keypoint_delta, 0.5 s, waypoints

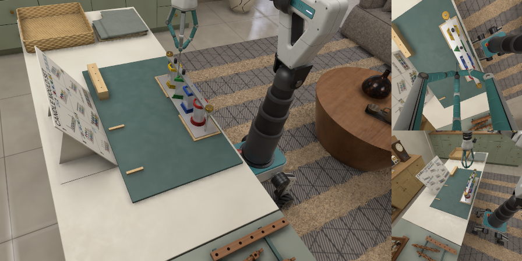R 5 575 944, -1 100 -1, 86 0 -51, 9, tips 0 -9 199, 9 6 199, -10 6 199. Base. Camera 1664, 7 73 68, 99 -10 0

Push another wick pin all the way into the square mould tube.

R555508494512500496497499505t500511496i485492493m514491494 B500500500
